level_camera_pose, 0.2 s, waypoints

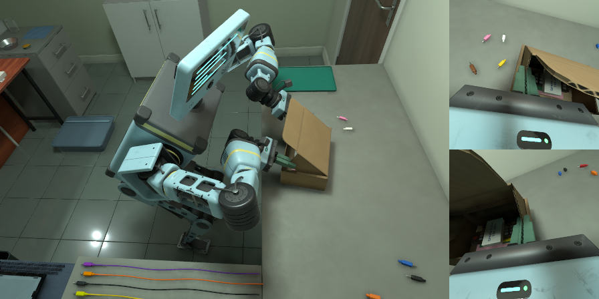R 162 813 605, 90 36 -26, -28 3 -96, 1. L 229 794 815, 80 56 -21, -23 -3 -97, 1. Base. Camera 927, -7 76 65, 100 9 0
R541703401590536474472503404001 L557698454580556479477497403001 B500500500

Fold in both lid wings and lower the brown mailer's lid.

R540704401590536474472502404000 L557699454580556480477498403020
